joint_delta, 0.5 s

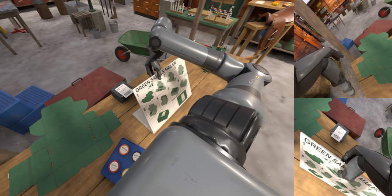R joints -20 76 29 127 82 -99 27, 371 -435 250, -50 2 -86, 86 -4 -51, 18, tips 17 29 123, 25 65 124, 6 63 124, -13 40 67. L joints -49 97 61 137 81 -65 47, 461 329 357, 0 0 -100, -100 0 0, 96, tips 17 13 122, 29 -106 123, 6 -107 125, -18 -107 121. Torso joints 716. Base. Head -48 51. Camera 101 -57 645, 42 -47 -78, -74 -67 0

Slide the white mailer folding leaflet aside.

R500500501500500500500487t500505500i500492500m500493500r500500500 L500499500500500500500500 B500500500 E500500
